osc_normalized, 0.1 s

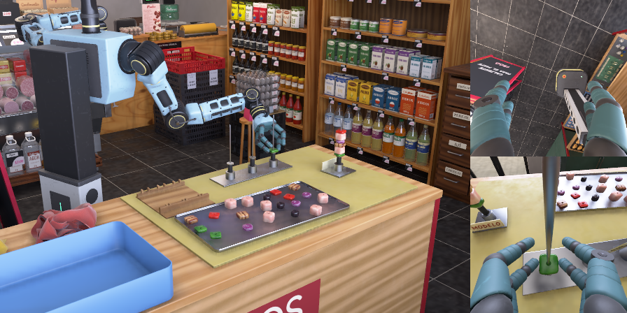R 367 -572 96, -36 -67 -65, -88 47 0, 40, tips 19 -28 131, 19 28 131, -19 24 130, -19 -24 130. L 419 342 302, 0 0 -100, 0 -100 0, 112, tips 19 66 131, 19 -66 131, -19 -66 131, -19 66 131. Base. Camera -1313 -1493 751, 79 51 -34, 55 -84 0

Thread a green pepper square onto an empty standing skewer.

[0.000, 0.000, 0.057, 0.000, 0.000, 0.000, 0.28, 0.000, 0.000, 0.000, 0.000, 0.000, 0.000, 0.000, 0.009, 0.000, 0.000, -0.014, 0.000, 0.000, 0.000, 0.000, 0.000, 0.000, 0.000, -1.00, 0.000, 0.000, 0.000, 0.000, 0.000, 0.000, 0.000, 0.000, 0.000, 0.000, 0.000, 0.000, 0.000, 0.000, 0.000]
